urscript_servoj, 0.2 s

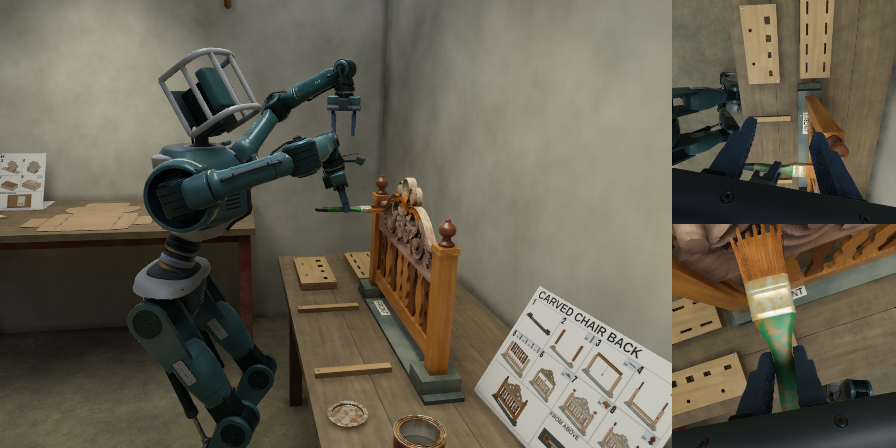R joints 109 -9 -91 79 -89 86 79, 430 149 1049, 30 5 -95, 17 -99 0, 20. L joints 155 51 -126 79 -56 115 -67, 399 371 1261, 0 0 -100, 100 0 0, 54. Torso joints 373. Base. Camera 523 -1380 1419, -8 96 -27, 100 9 2
servoj([1.8948, -0.1562, -1.5930, 1.3851, -1.5515, 1.4963, 1.3786]) # right
rq_move(209) # right
servoj([2.7055, 0.8928, -2.1934, 1.3822, -0.9857, 2.0135, -1.1672]) # left
rq_move(131) # left
set_torso([0.373])
set_base([0.000, 0.000, 0.0000])

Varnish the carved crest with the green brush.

servoj([1.8943, -0.1503, -1.5932, 1.3926, -1.5545, 1.4933, 1.3813]) # right
rq_move(255) # right
servoj([2.7046, 0.8905, -2.1930, 1.3817, -0.9847, 2.0129, -1.1660]) # left
